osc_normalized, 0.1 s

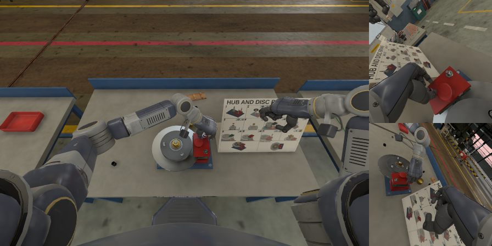R 380 -308 313, 0 0 -100, 70 71 0, 16, tips 17 25 107, 17 69 108, 6 43 74, -10 40 66, -21 39 60. L 413 -98 142, 0 0 -100, 17 99 0, 9, tips 15 -29 124, 15 -64 126, 7 -43 74, -10 -40 66, -21 -39 60. Base. Head 0 57. Camera 101 0 757, 54 0 -84, 0 -100 0

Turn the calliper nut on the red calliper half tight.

[0.002, -0.002, -0.001, 0.000, 0.000, 0.000, 0.66, 0.000, 0.000, 0.000, 0.000, 0.000, 0.000, 0.000, 0.000, 0.000, 0.000, 0.000, 0.000, 0.000, 0.000, 0.000, 0.075, 0.003, 0.001, 0.000, 0.000, 0.000, 0.82, 0.000, 0.000, 0.000, 0.000, 0.000, 0.000, 0.000, 0.000, 0.000, 0.000, 0.000, 0.000, 0.000, 0.000, 0.000, 0.000, 0.000, 0.000, 0.000, 0.000]
